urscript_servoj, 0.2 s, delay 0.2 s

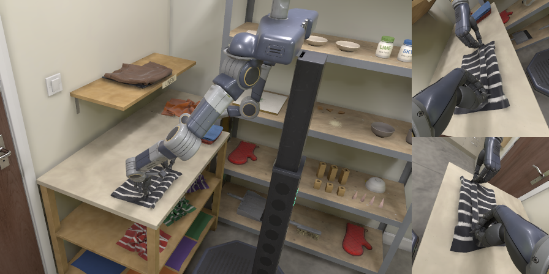R joints -46 16 34 52 29 -45 -70, 427 38 856, 0 0 -100, 43 90 0, 0, tips 16 41 122, 21 55 125, 4 54 125, -13 51 122, -27 53 109. L joints 59 48 -116 47 -58 41 76, 425 254 854, 0 0 -100, -34 94 0, 0, tips 16 -41 123, 21 -55 125, 4 -54 125, -12 -49 121, -28 -51 109. Torso joints 841. Base. Camera -208 1265 1837, 30 -81 -50, -92 -39 7
servoj([-0.8019, 0.2865, 0.5925, 0.9006, 0.5010, -0.7938, -1.2285]) # right
rq_move(255) # right
set_thumb([0.016, 0.041, 0.122]) # right
set_index([0.021, 0.055, 0.125]) # right
set_middle([0.004, 0.054, 0.125]) # right
set_ring([-0.013, 0.051, 0.122]) # right
set_little([-0.027, 0.053, 0.109]) # right
servoj([1.0212, 0.8335, -2.0283, 0.8221, -1.0059, 0.7132, 1.3350]) # left
rq_move(255) # left
set_thumb([0.016, -0.041, 0.123]) # left
set_index([0.021, -0.055, 0.125]) # left
set_middle([0.004, -0.054, 0.125]) # left
set_ring([-0.012, -0.049, 0.121]) # left
set_little([-0.028, -0.051, 0.109]) # left
set_torso([0.841])
set_base([0.000, 0.000, 0.0000])

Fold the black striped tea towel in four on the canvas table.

servoj([-0.8208, 0.2608, 0.5863, 0.8689, 0.5431, -0.7379, -1.2534]) # right
set_thumb([0.016, 0.047, 0.120]) # right
set_index([0.021, 0.051, 0.123]) # right
set_middle([0.005, 0.052, 0.124]) # right
set_ring([-0.012, 0.051, 0.121]) # right
servoj([1.0478, 0.7921, -2.0369, 0.7974, -1.0078, 0.7042, 1.2850]) # left
set_thumb([0.016, -0.048, 0.121]) # left
set_index([0.021, -0.049, 0.123]) # left
set_middle([0.005, -0.051, 0.124]) # left
set_little([-0.028, -0.052, 0.109]) # left
set_base([0.000, 0.000, -0.0003])
